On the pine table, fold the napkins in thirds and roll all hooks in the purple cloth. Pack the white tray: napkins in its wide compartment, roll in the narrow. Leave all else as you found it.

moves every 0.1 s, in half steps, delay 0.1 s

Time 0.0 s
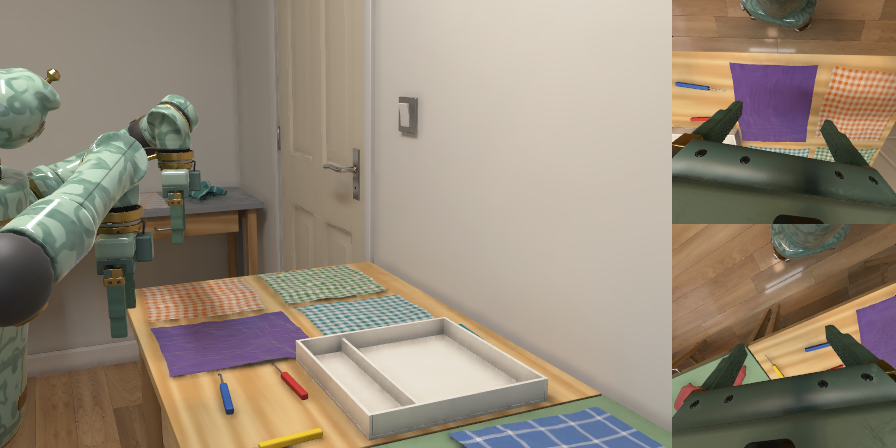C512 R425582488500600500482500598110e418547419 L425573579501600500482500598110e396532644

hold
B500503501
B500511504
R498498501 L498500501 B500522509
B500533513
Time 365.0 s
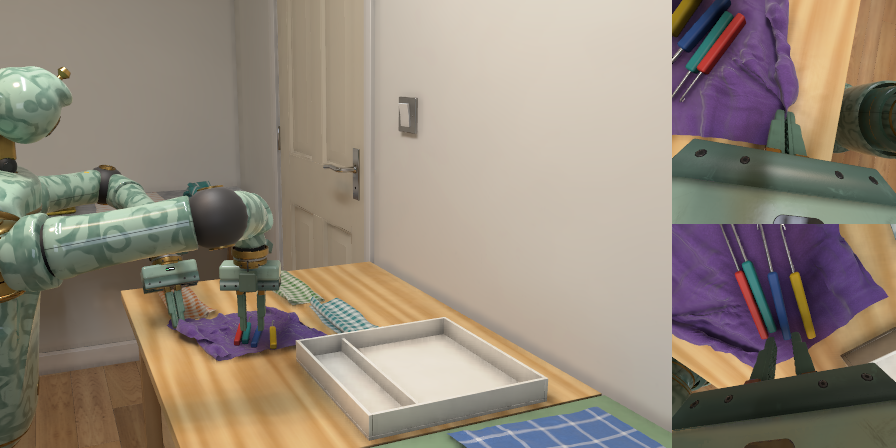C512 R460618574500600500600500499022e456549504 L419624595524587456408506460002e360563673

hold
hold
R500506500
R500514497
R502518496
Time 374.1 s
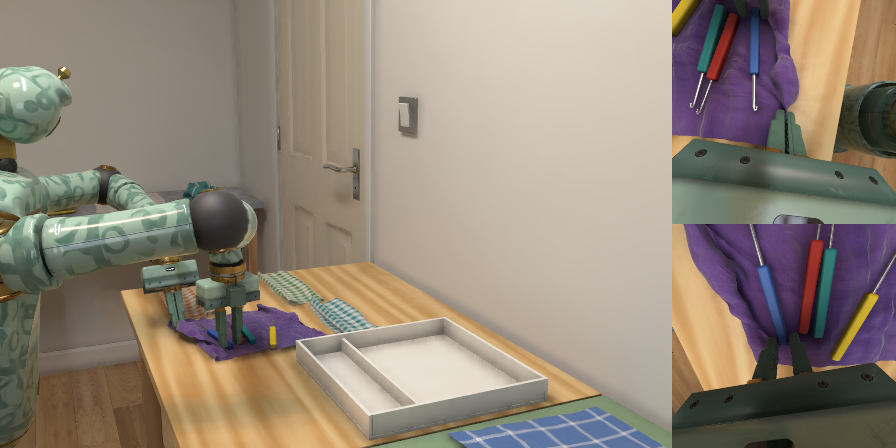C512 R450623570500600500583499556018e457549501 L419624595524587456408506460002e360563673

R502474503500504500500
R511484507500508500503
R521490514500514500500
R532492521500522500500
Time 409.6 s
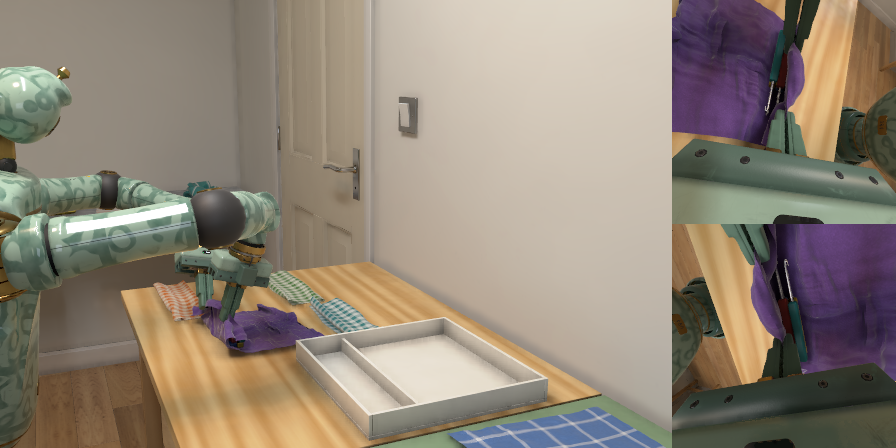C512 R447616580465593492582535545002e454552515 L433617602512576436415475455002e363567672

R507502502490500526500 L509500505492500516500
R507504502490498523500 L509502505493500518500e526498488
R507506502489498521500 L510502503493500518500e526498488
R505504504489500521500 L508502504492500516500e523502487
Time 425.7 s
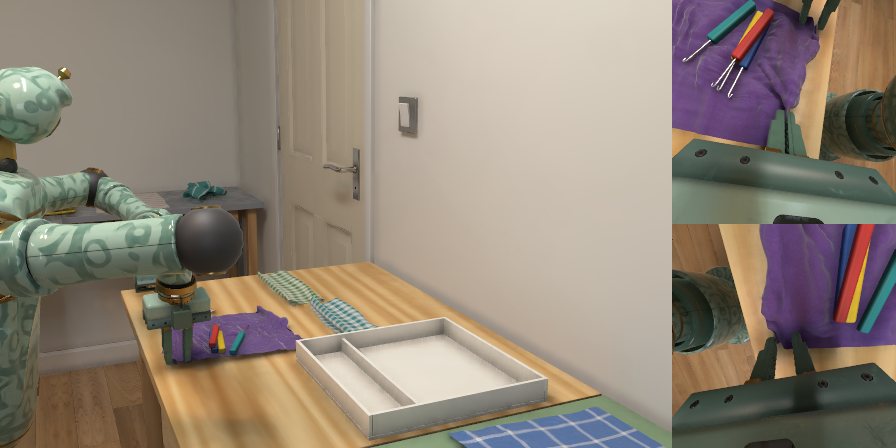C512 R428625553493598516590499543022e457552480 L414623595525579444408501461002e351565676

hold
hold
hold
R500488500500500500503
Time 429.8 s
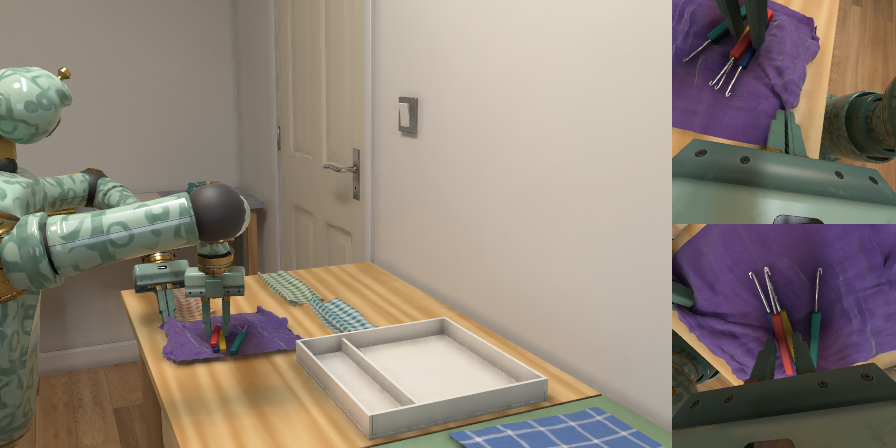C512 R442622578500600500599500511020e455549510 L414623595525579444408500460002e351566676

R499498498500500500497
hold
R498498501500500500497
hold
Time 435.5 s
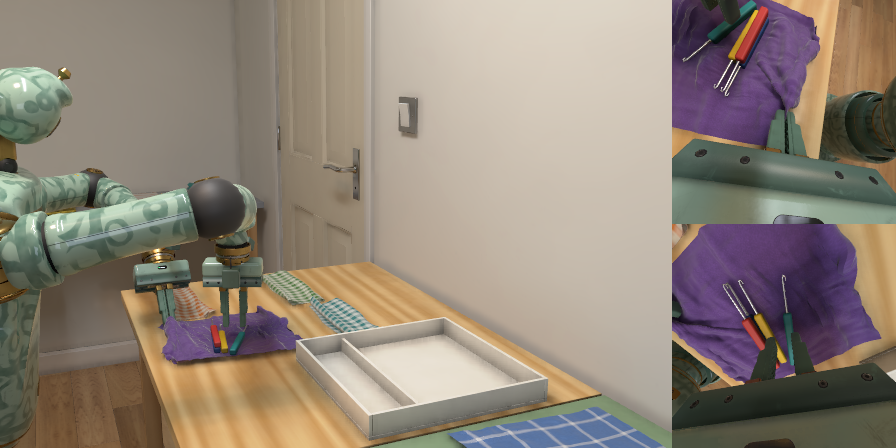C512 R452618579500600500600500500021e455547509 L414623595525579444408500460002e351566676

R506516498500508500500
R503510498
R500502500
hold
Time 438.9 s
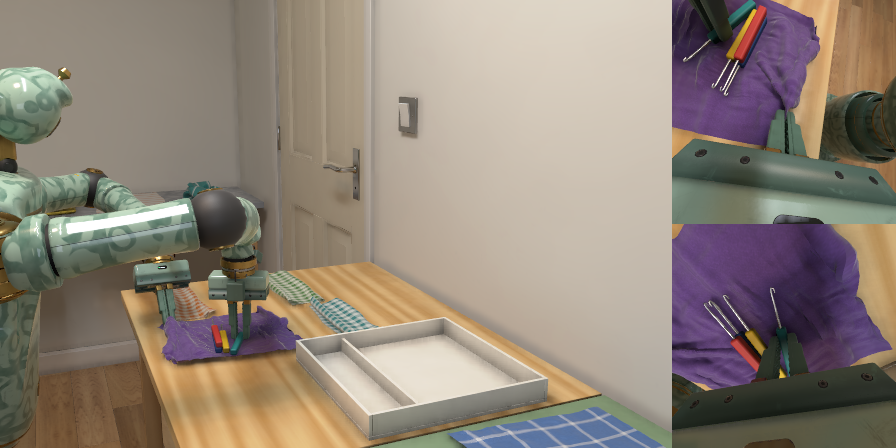C512 R453625581500600500600500495012e455551512 L414623595525579444408500460002e351566676

hold
R500486500
R500474500
R499472498
R497478500
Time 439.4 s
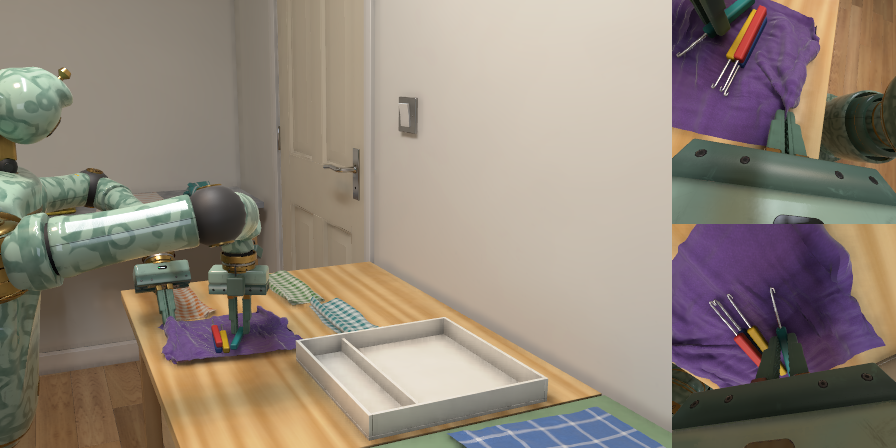C512 R453621581500600500600500496012e454549511 L414623595525579444408500460002e351566676

R494482502500494500500
R488486504500488500500
R479490506500480500500
R475492507500474500500
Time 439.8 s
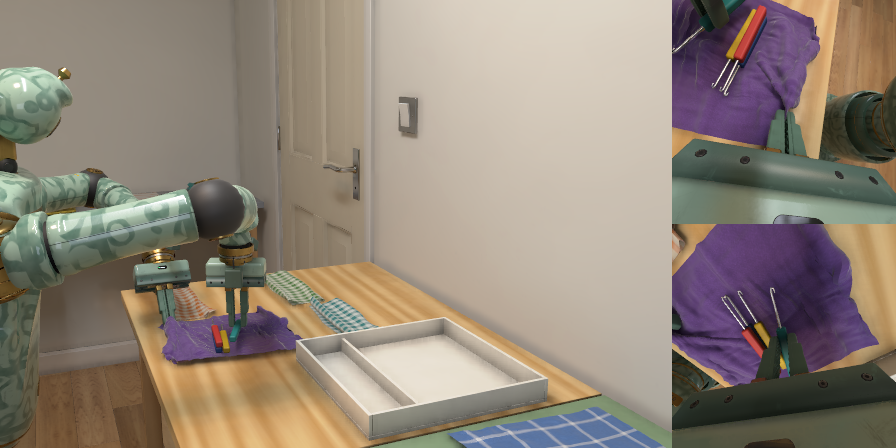C512 R451618582500600500600500504012e454547512 L414623595525579444408500460002e351566676

R475494507500474500500
R476496506500476500500
R482498503500482500500
R490500503500488500500
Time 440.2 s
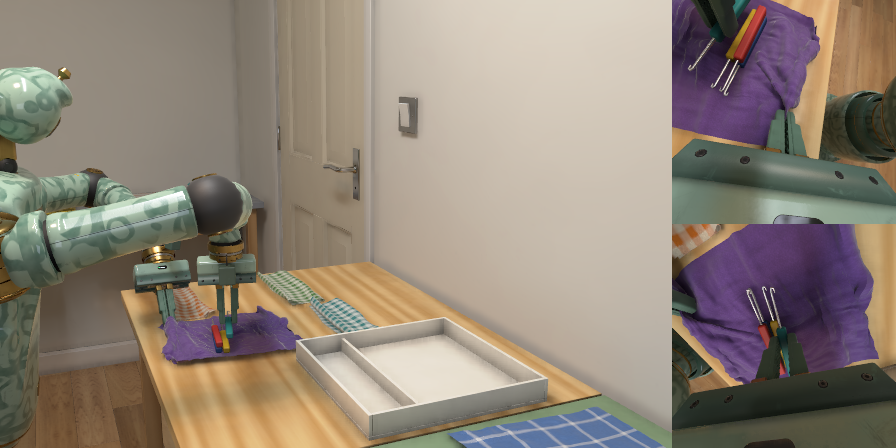C512 R447617583500600500598500521012e453546514 L414623595525579444408500460002e351566676

R491502502500492500500
R493504501500494500500
hold
hold
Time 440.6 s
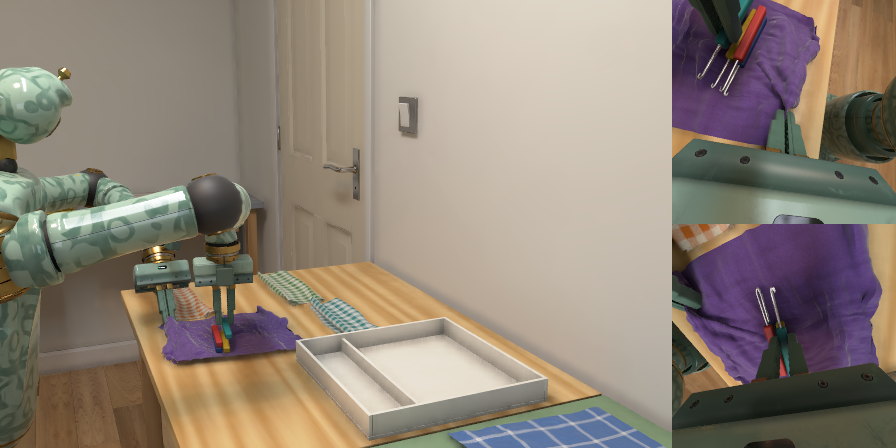C512 R445618584500600500597500525012e453546515 L414623595525579444408500460002e351566676

hold
R497498500500498500500
R493500501
R491500502500498500500
R491500502500498500500
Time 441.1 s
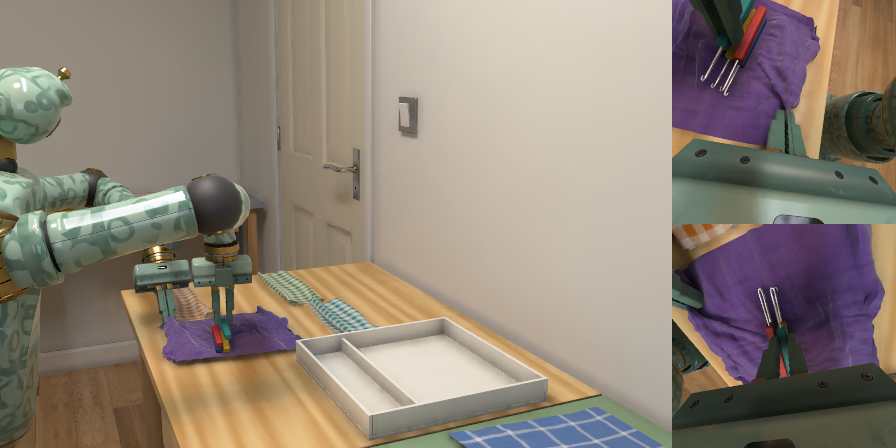C512 R444618584500600499596500527012e453546515 L414623595525579444408500460002e351566676

hold
R497502500
R499504498
R500506500
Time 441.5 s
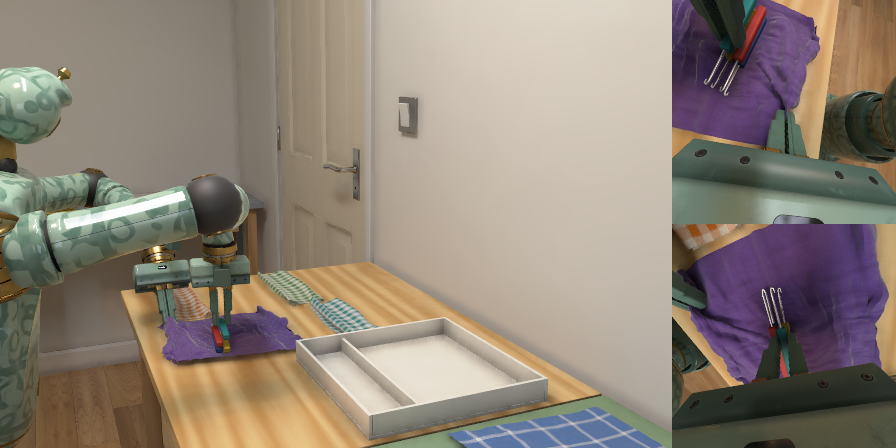C512 R444619584500600499596500527012e453547515 L414623595525579444408500460002e351566676

R499498498
hold
hold
hold
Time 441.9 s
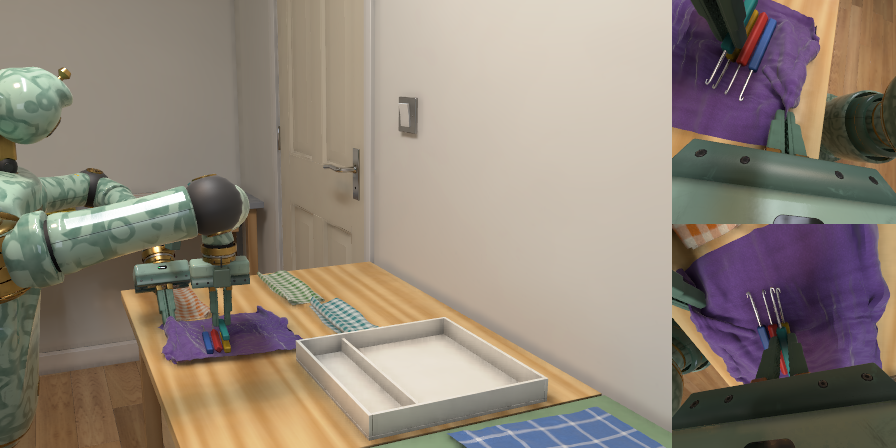C512 R444619584500600499596500527012e453547515 L414623595525579444408500460002e351566676

R500500500
hold
hold
R507498502
R516498505
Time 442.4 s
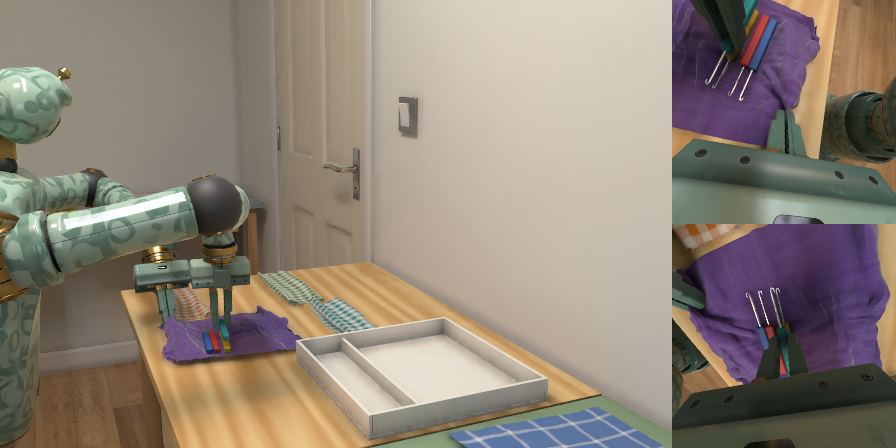C512 R445619584500600499596500527012e453547515 L414623595525579444408500460002e351566676

R522500506
R521500504
R520502502
R517506502
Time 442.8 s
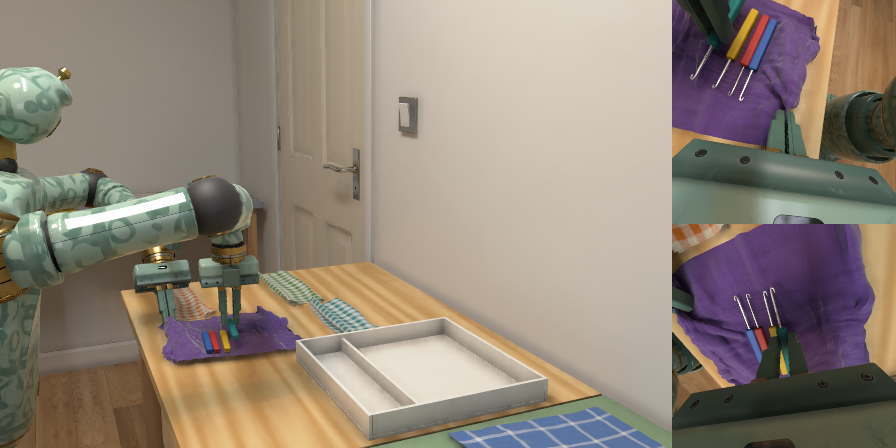C512 R449619585500600499596500527012e453547516 L414623595525579444408500460002e351566676

R513510500
R510512500
R504514499
R500514500
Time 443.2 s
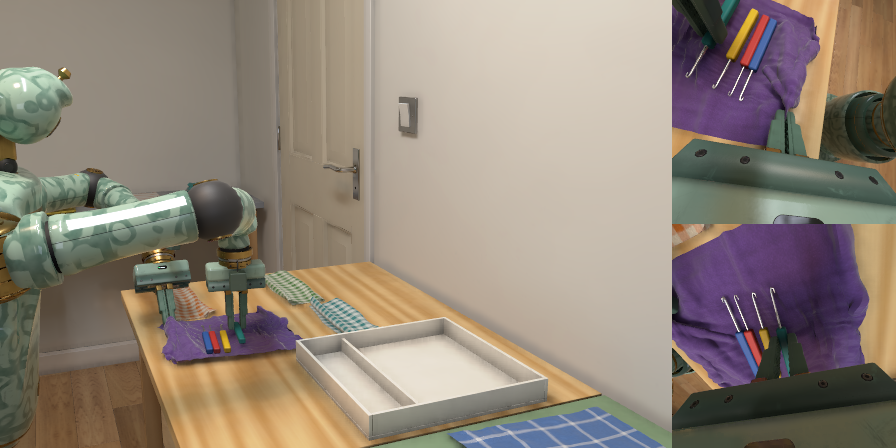C512 R451622585500600499596500527012e453549516 L414623595525579444408500460002e351566676

R500512500
R500510500500498500505
R499508498500498500504
hold
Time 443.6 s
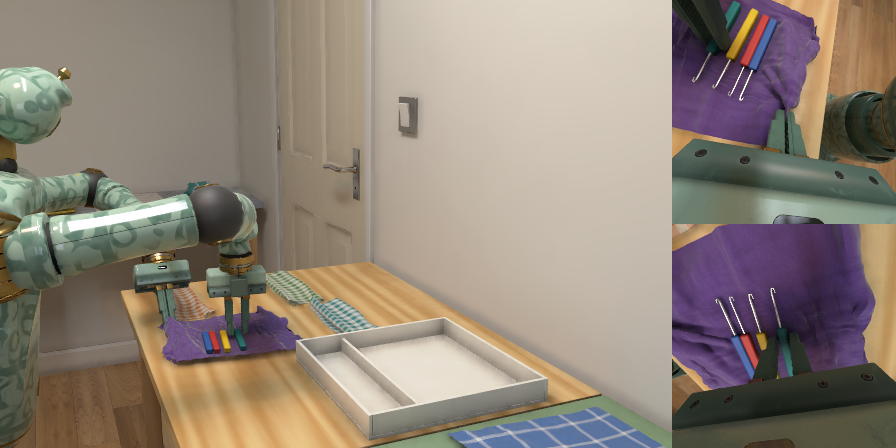C512 R451624585500600499596500528016e453551517 L414623595525579444408500460002e351566676

hold
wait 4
R500488500
R500478500
R499478498
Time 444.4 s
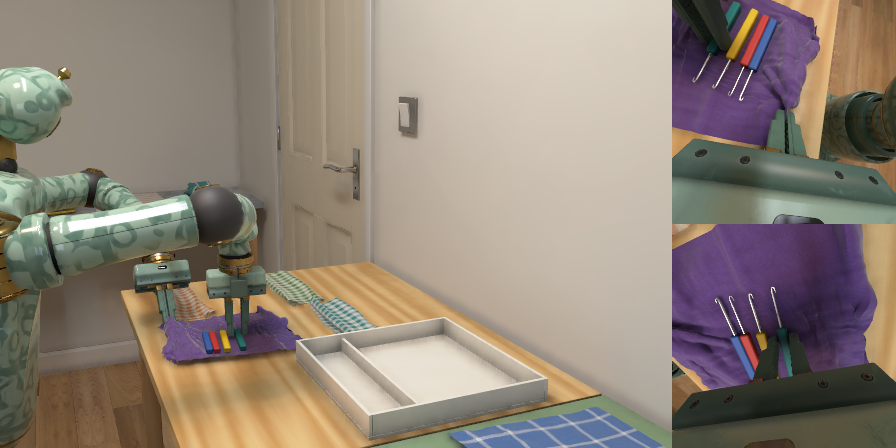C512 R452623585500600499596500528016e453550516 L414623595525579444408500460002e351566676

R499486498500502500503
R498492497
R498496494500500500512
R496496488
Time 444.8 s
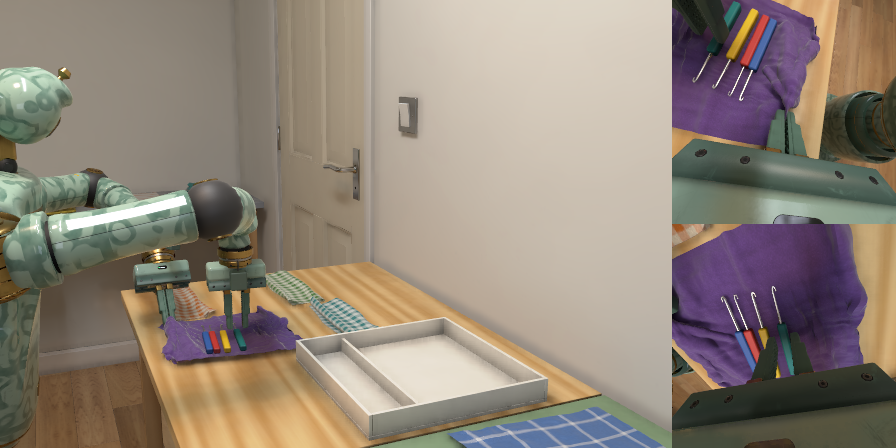C512 R451620585500600500596500527028e453548515 L414623595525579444408500460002e351566676

R495498484500500500512
R494498479
R493500478
R495498484
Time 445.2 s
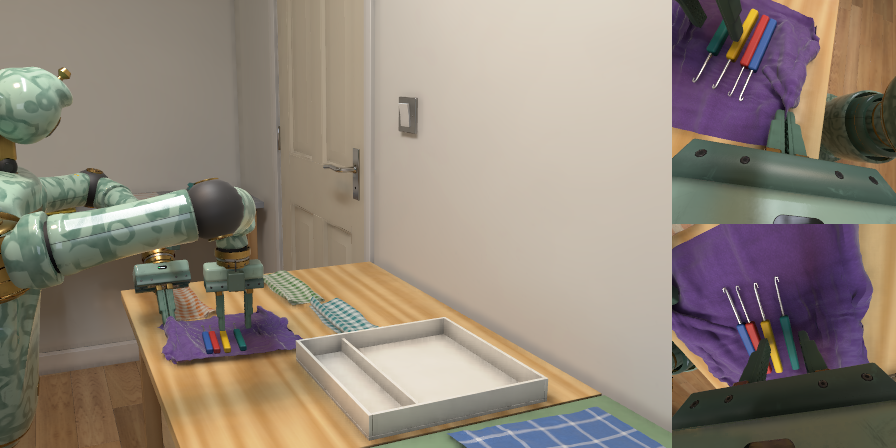C512 R450620581500600500596500527040e454548512 L414623595525579444408500460002e351566676

R498498494
hold
hold
R499500498500500500503
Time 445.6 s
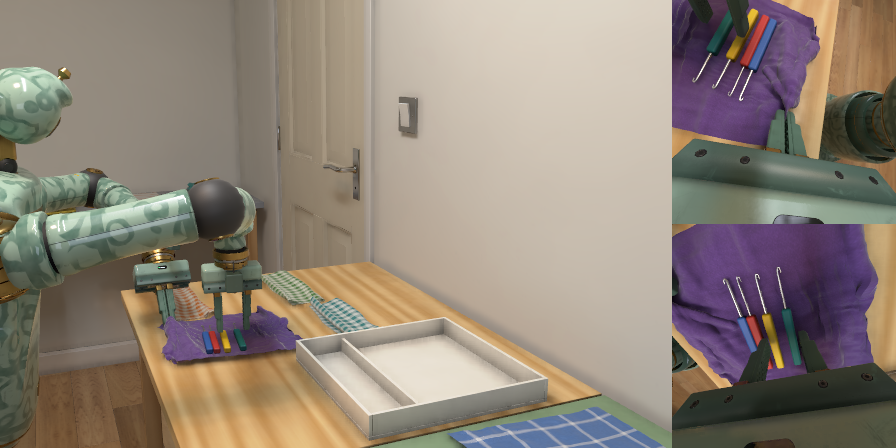C512 R450620580500600500596500527040e454547511 L414623595525579444408500460002e351566676

R499502498
R499504498
R497504500
R497504500
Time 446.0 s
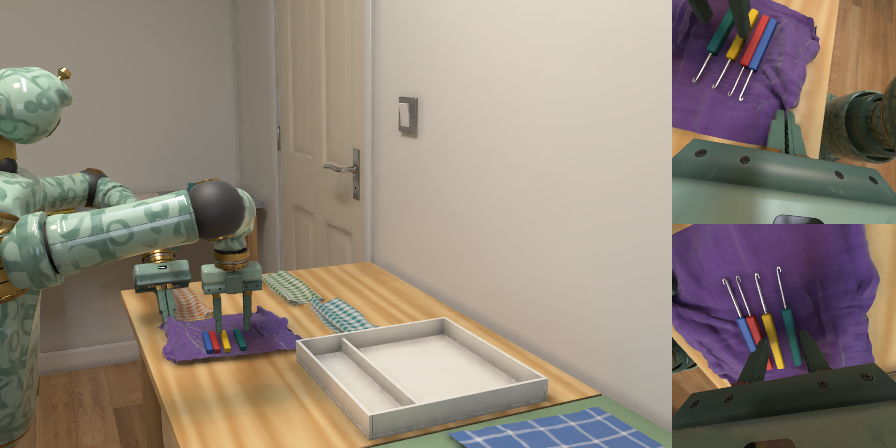C512 R450621580500600500596500527043e454548511 L414623595525579444408500460002e351566676

R497506500
R499506498
R499506498
R500506500
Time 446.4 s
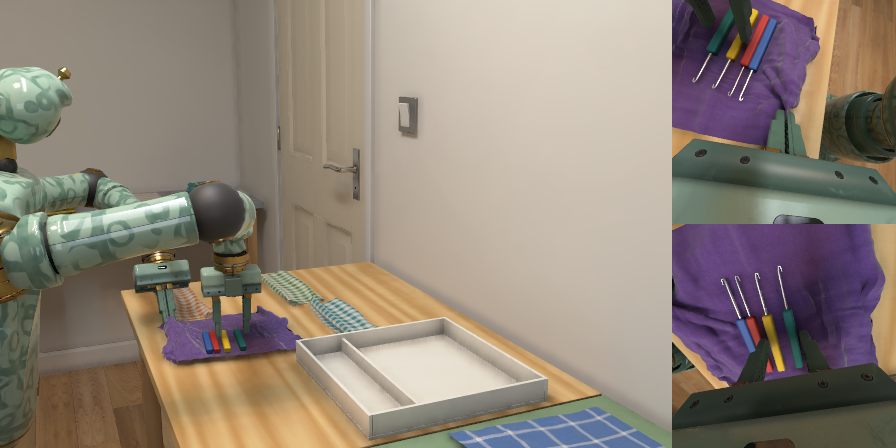C512 R450622580500600499596500527043e454549511 L414623595525579444408500460002e351566676

R500506500
R500506500
R499498498
hold
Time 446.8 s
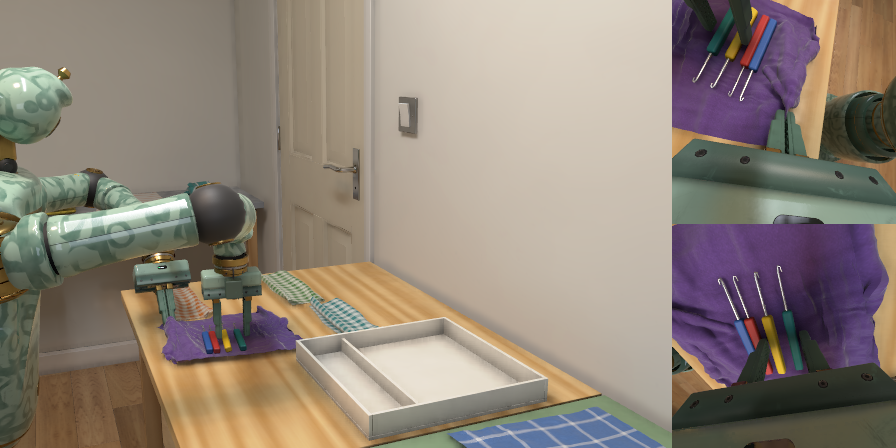C512 R450624580500600499596500527043e454549511 L414623595525579444408501460002e351566676

hold
hold
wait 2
R500502500
R501506502500502500497
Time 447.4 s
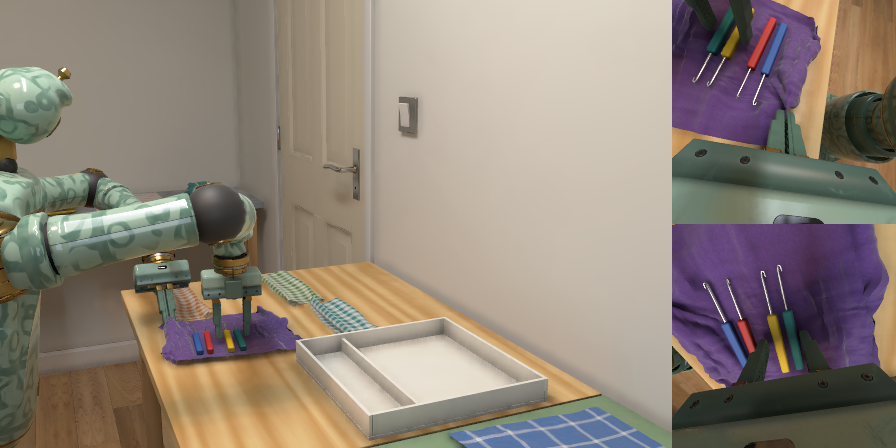C512 R450623580500600500596500527043e454549511 L414623595525579444408500460002e351566676

R501508502
R500508500
hold
hold
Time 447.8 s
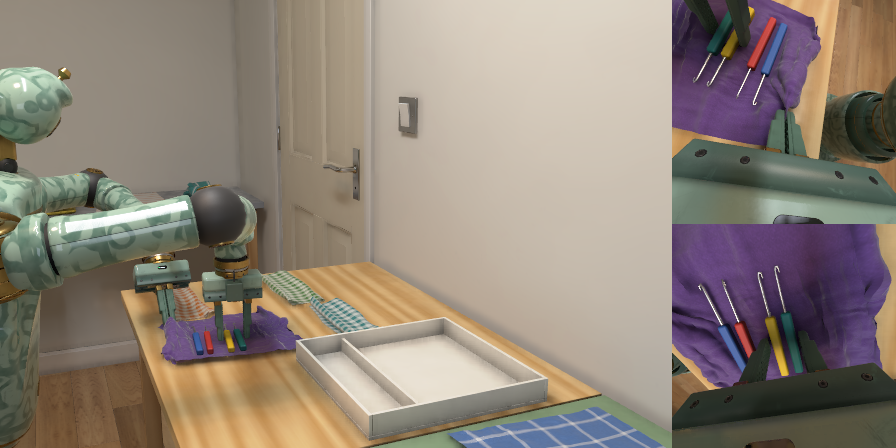C512 R450625580500600499596500526040e454550512 L414623595525579444408500460002e351566676

R500500500500500500497
hold
hold
R499498498502500499497
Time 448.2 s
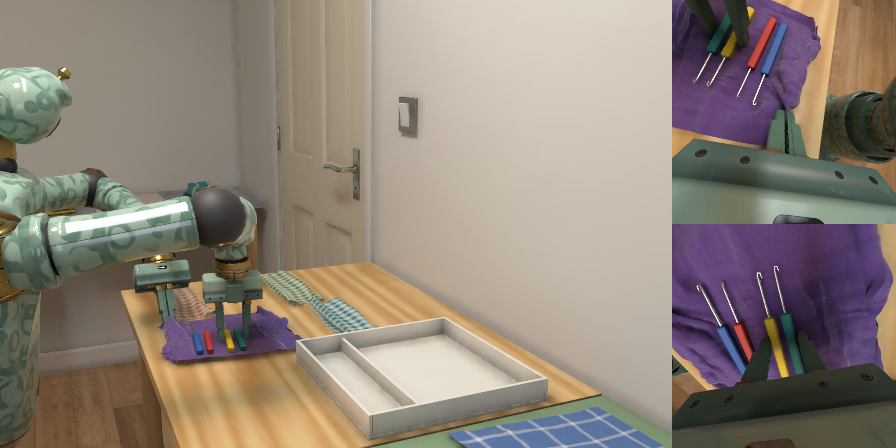C512 R450625580500600499596501526037e454551512 L414623595525579444408500460002e351566676

hold
hold
hold
R500498500500500500497
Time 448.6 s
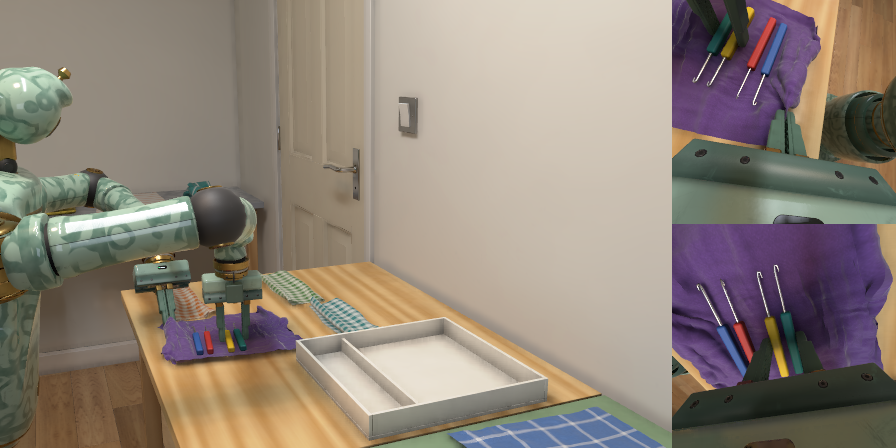C512 R450625580500600500596500526034e455550511 L414623595525579444408500460002e351566676

hold
R497498500500500500497
hold
R499500498500498500497
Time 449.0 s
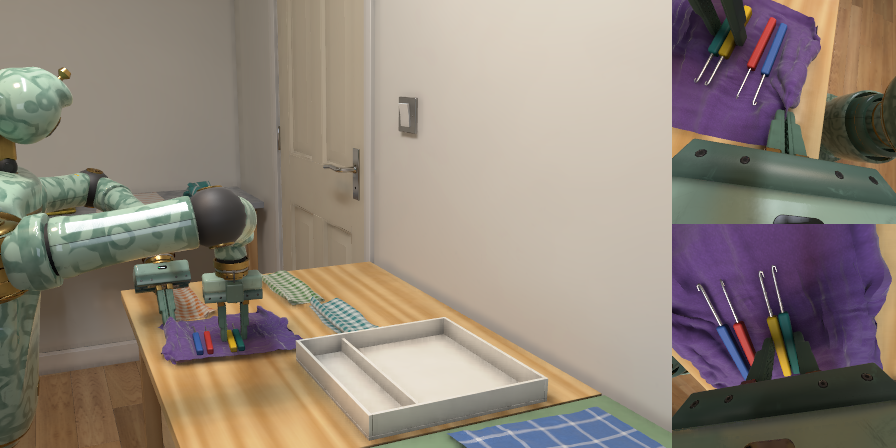C512 R450625580500600500596500526028e455550511 L414623595525579444408500460002e351566676

R500500500
R500500500500500500497
hold
hold
hold
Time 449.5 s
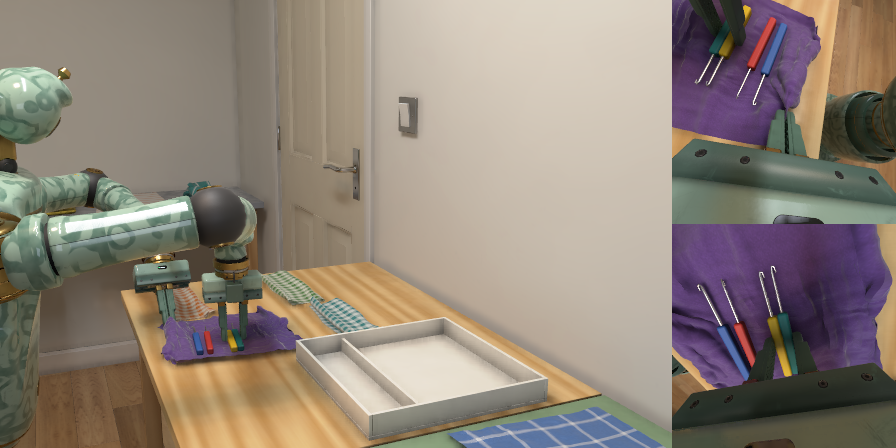C512 R450625580500600500596500527025e455550512 L414623595525579444408500460002e351566676

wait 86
R499496498
hold
R494496499500498500500
R487496500500496500500
R484496499500494500500
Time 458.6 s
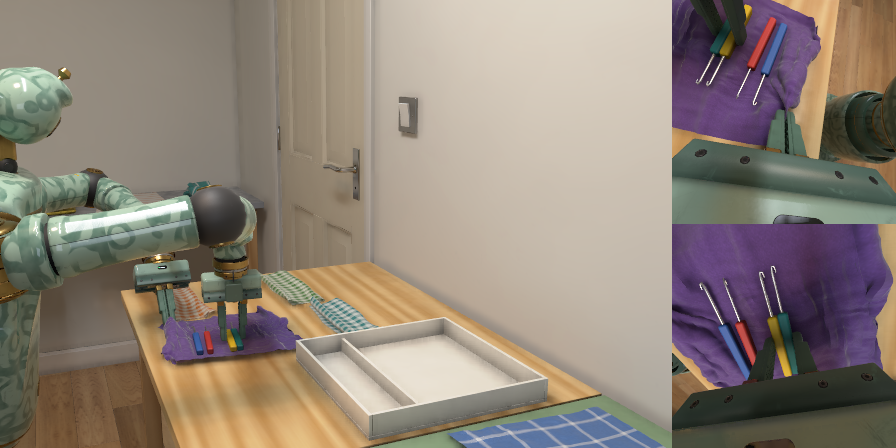C512 R449624580500600500596500528025e454550511 L414623595525579444408500460002e351566676

R484498499500494500500
R484500499500496500500
R486498498500496500500
R488498497500496500500
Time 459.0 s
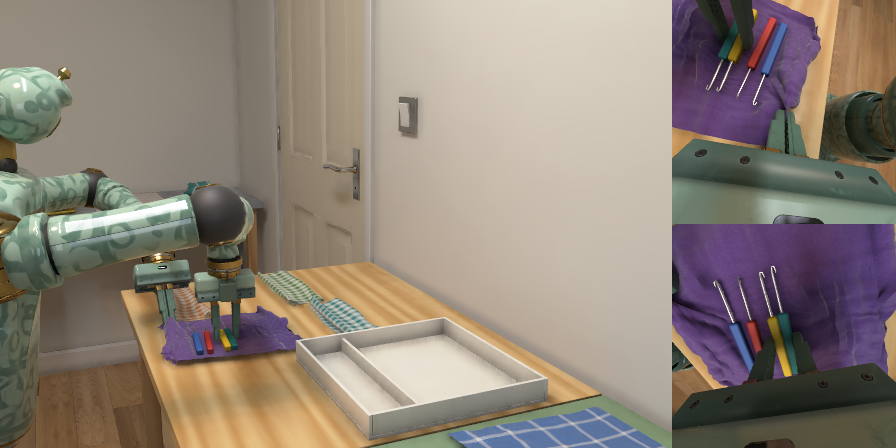C512 R446624580500600500595500532025e454550512 L414623595525579444408500460002e351566676

R490498497
R492500496
R492498496
R492498496
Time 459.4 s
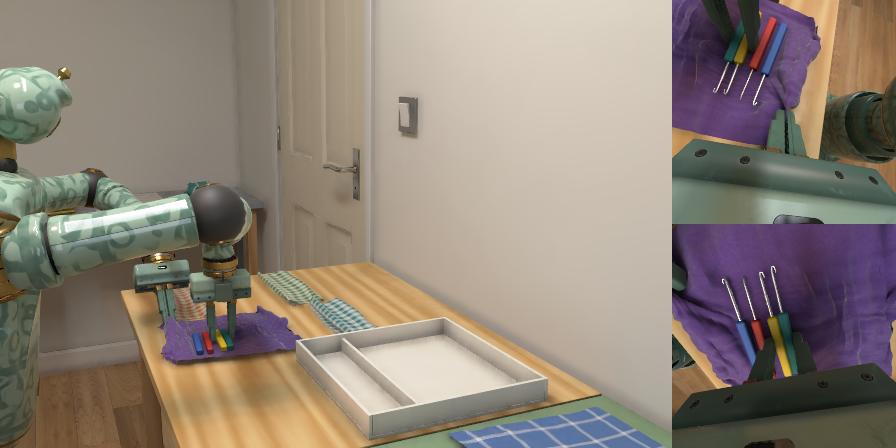C512 R444624579500600500594500533025e454549512 L414623595525579444408500460002e351566676

R493498498500498500500
R493500498
R492498496
R492498496
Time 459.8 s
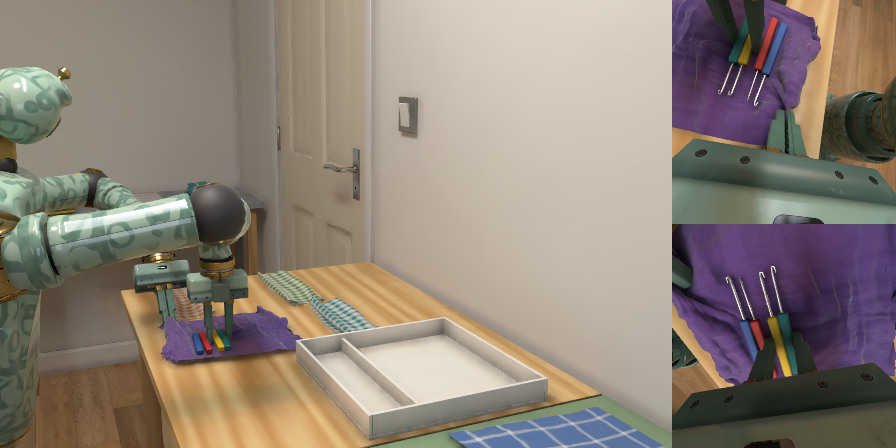C512 R443624579500600500594500534025e454549511 L414623595525579444408500460002e351566676

R493498498
R497500500
R501500502
R503500500
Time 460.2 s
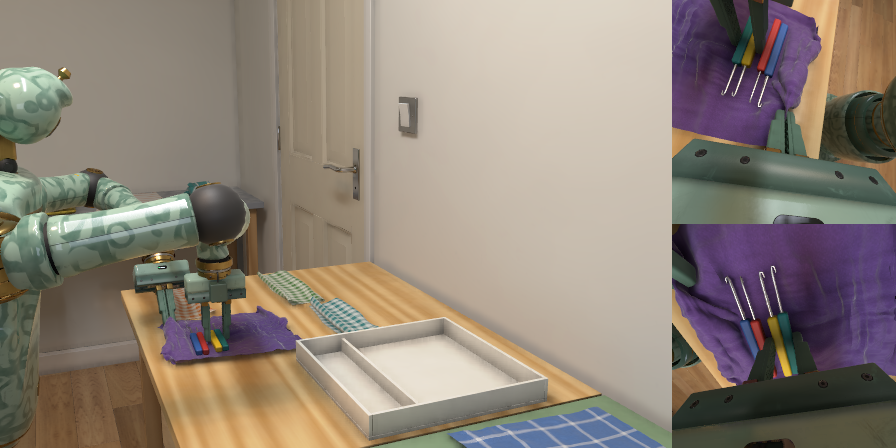C512 R442625579500600500594500534025e454549511 L414623595525579444408500460002e351566676

R502502499
hold
hold
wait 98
R498498501500498500508
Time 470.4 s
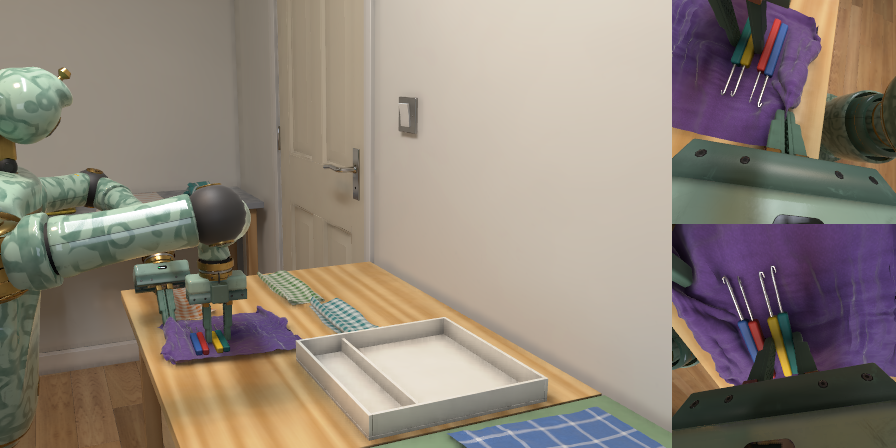C512 R443625579500600500594500534025e454550511 L414623595525579444408500460002e351566676

hold
R499498498500500500500
hold
hold
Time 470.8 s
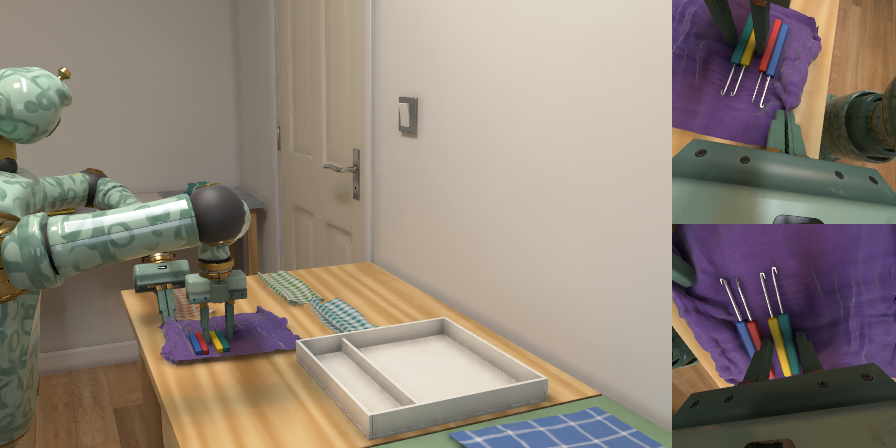C512 R443625579500600500594500534033e454549511 L414623595525579444408500460002e351566676

hold
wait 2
R500490500
R500480500
R500478500
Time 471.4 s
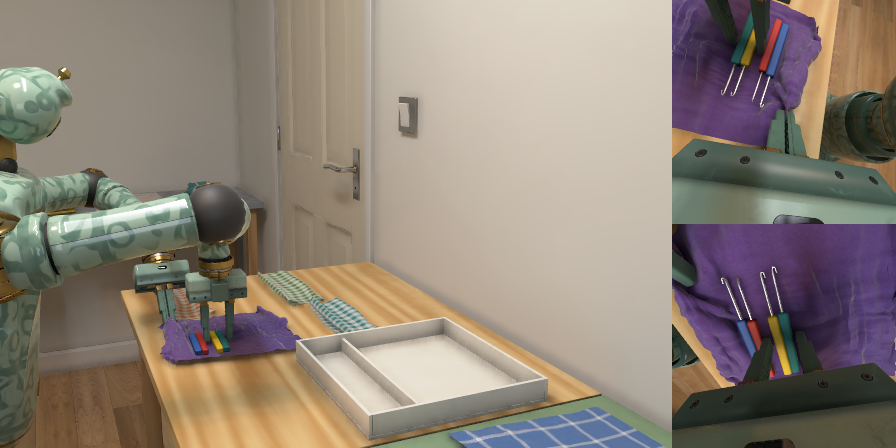C512 R443623579500600500594500534033e454548511 L414623595525579444408500460002e351566676

R497486500
R493492498
R488496494500500500497
R480498490500502500497
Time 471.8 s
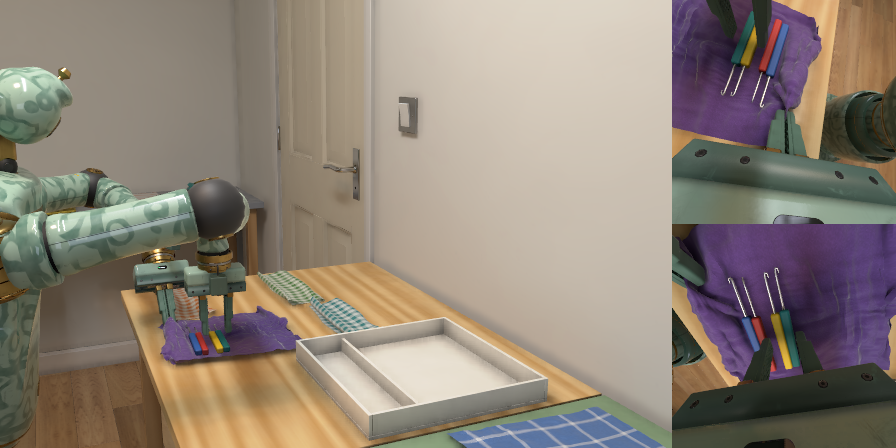C512 R442621578500600500594500534030e454547511 L414623595525579444408500460002e351566676

R472498486
R465498484
R462498484500502500500
R474498490
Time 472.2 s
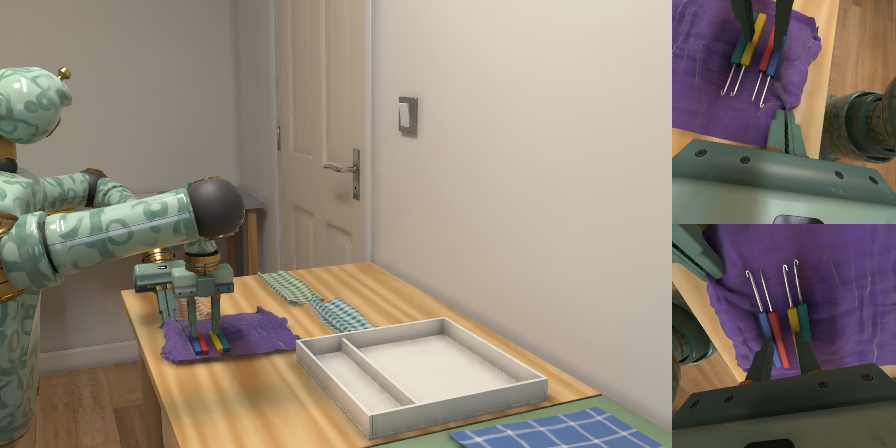C512 R435621576500600500595500533030e454547510 L414623595525579444408500460002e351566676

hold
hold
hold
R496500498
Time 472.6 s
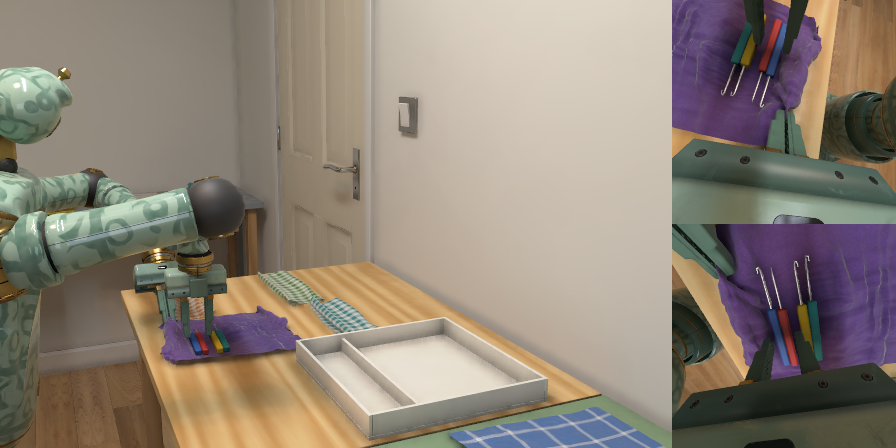C512 R434621575500600500595500532030e454547510 L414623595525579444408500460002e351566676

R495502496
R493504498
R493502498
hold
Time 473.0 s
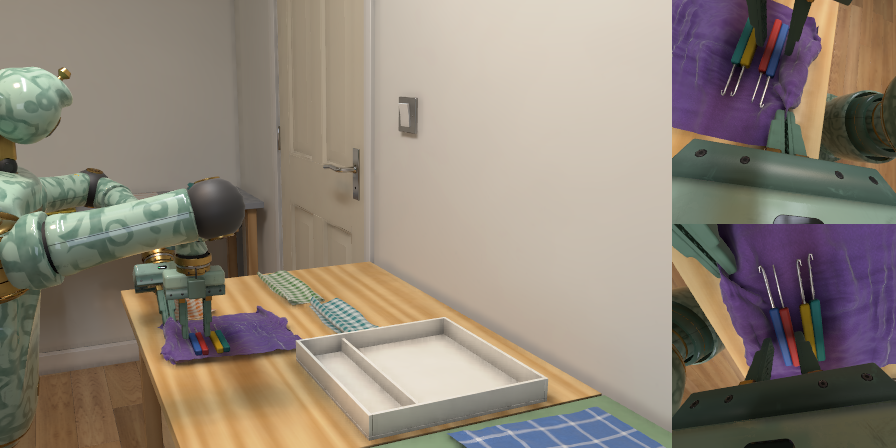C512 R433622575500600500595500532030e455547510 L414623595525579444408500460002e351566676

hold
R499500498
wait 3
R500500500
R500504500
R499508498
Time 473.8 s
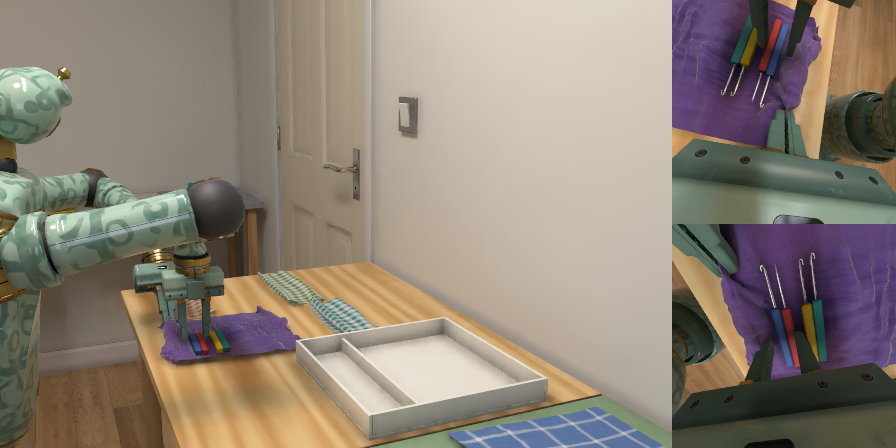C512 R433622575500600500595500532030e455547510 L414623595525579444408500460002e351566676

R499510498
R499510498
R499498498
hold
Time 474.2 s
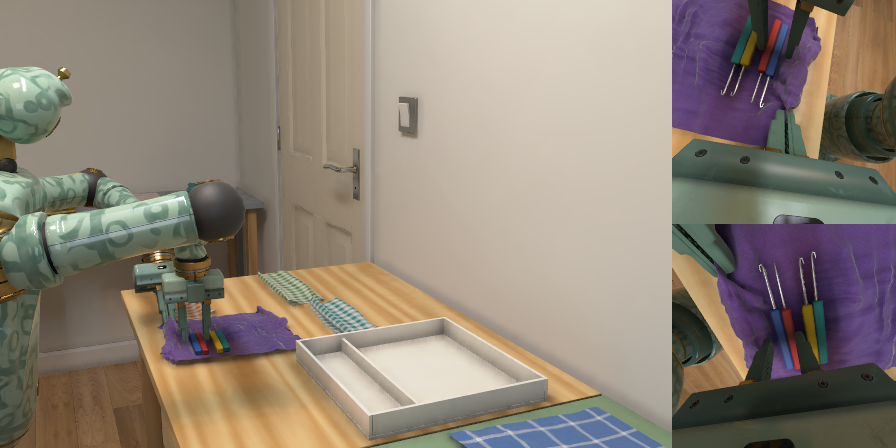C512 R432623574500600500595500532030e455548510 L414623595525579444408501460002e351566676

hold
hold
hold
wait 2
R501498502
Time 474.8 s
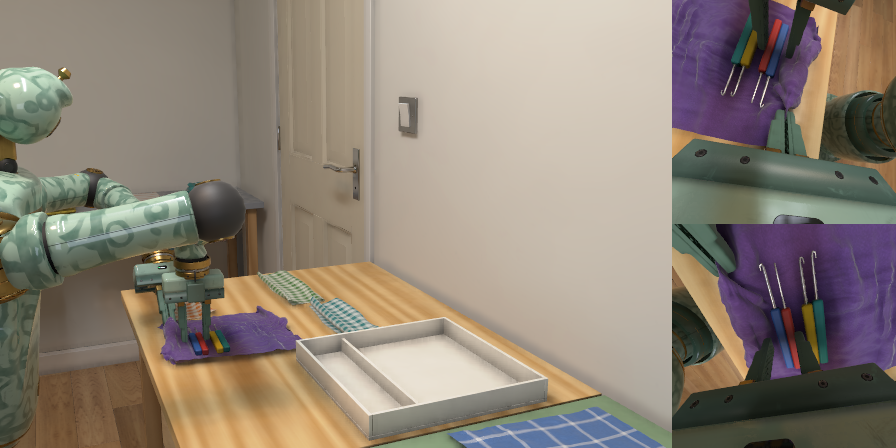C512 R433623574500600500595500532030e455548510 L414623595525579444408500460002e351566676

R502496503
R504496502
R505496504
R504498502
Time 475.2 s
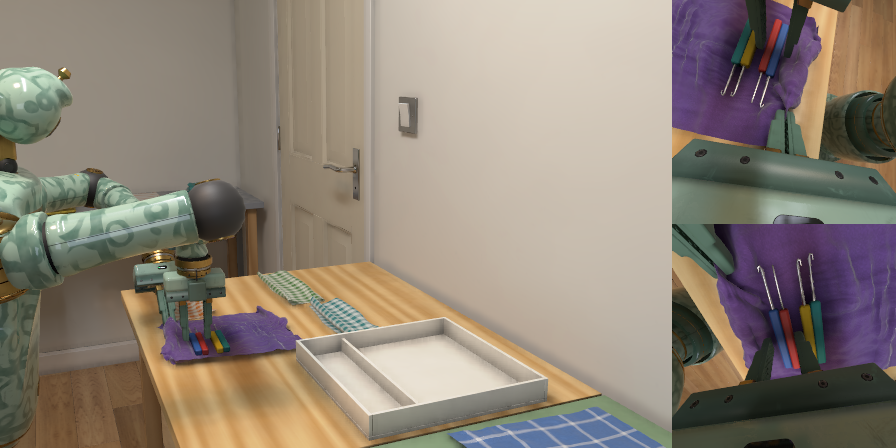C512 R434622575500600500595500532030e455548510 L414623595525579444408500460002e351566676

hold
R500502500
R500506500
R499508498
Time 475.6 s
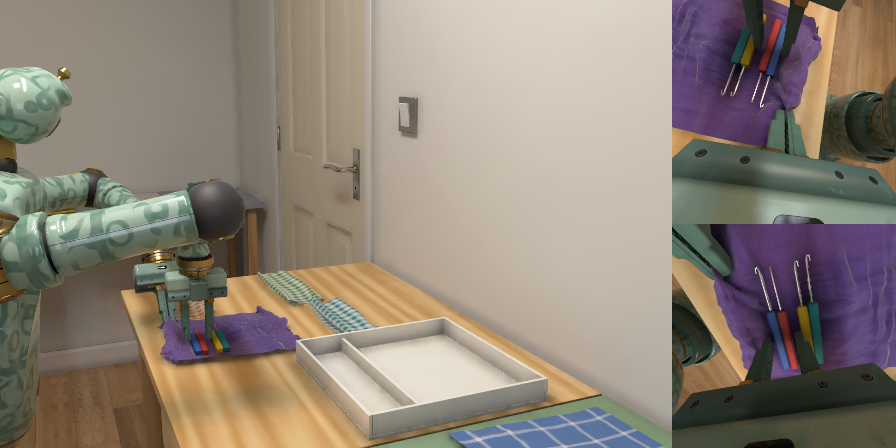C512 R434623575500600500595500532030e455548510 L414623595525579444408500460002e351566676

R499506498
R499506498
R498506501
R498504501
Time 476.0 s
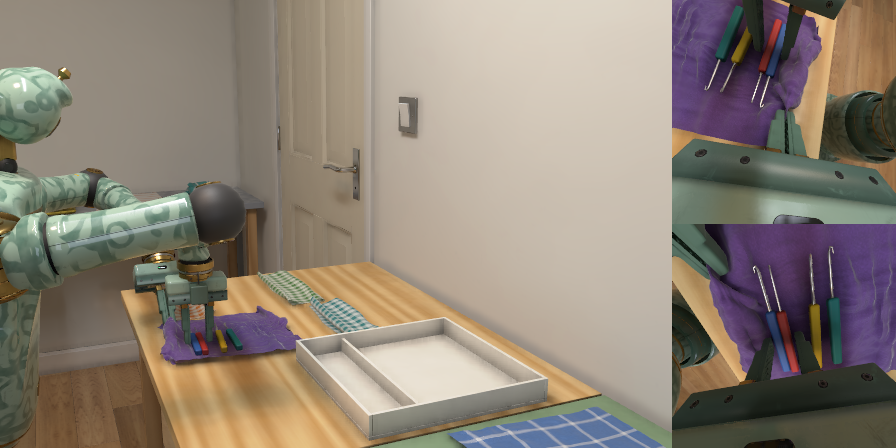C512 R434625575500600500595500532030e455549510 L414623595525579444408500460002e351566676

hold
R499500498
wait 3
R500498500500500500497
hold
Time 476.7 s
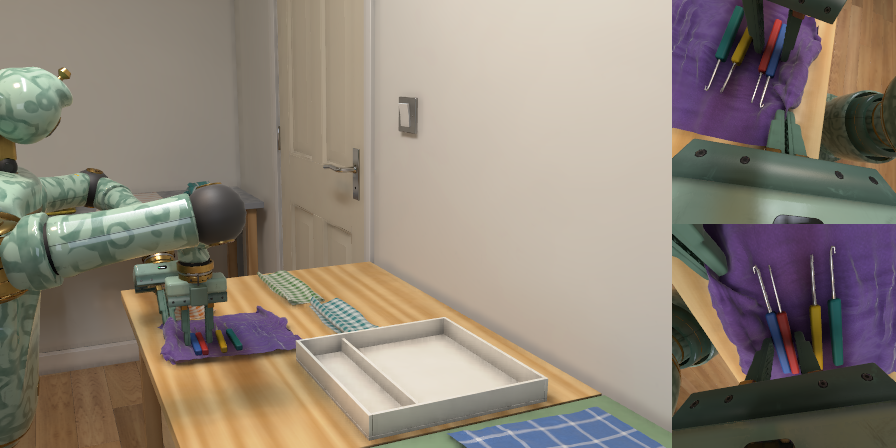C512 R434625575500600500595500532030e455549510 L414623595525579444408500460002e351566676

R499498498500500500497
hold
R499500498500500500497
hold
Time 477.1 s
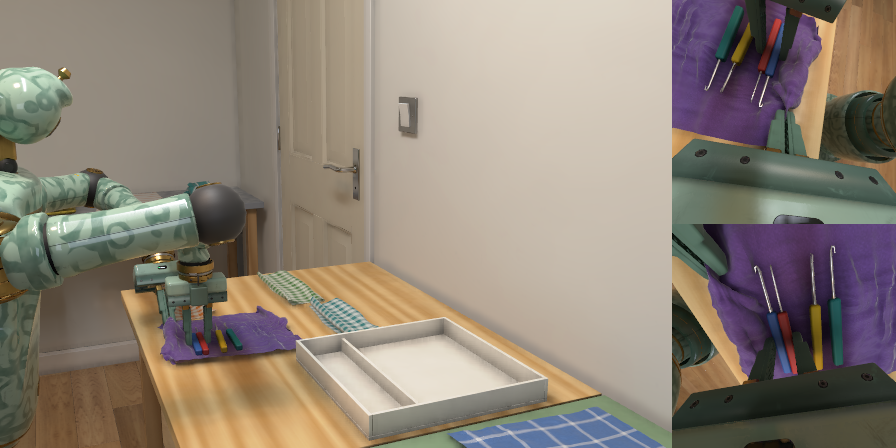C512 R434625575500600499595501532024e455549510 L414623595525579444408500460002e351566676

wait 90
R500498500
hold
R500496500
R506496501
R512498503502498499500
R515500503500496500500
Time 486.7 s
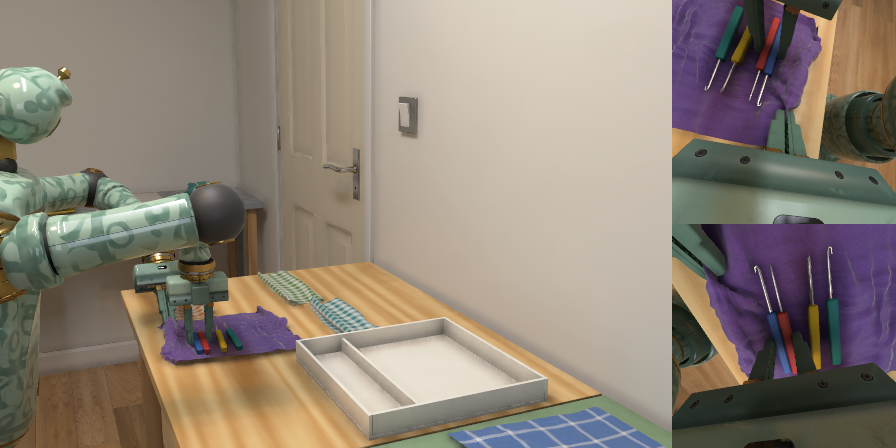C512 R435625576500600500594500533024e455549510 L414623595525579444408500460002e351566676

R514498505
R511498504500498500500
R511498504
R510500503
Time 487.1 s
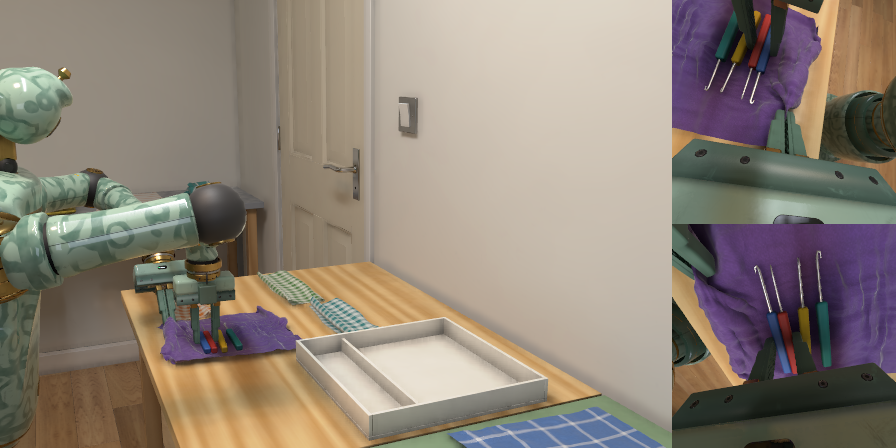C512 R438625576500600500594501535024e455549510 L414623595525579444408500460002e351566676

R508500504
R508498504
R508498504
R507498502
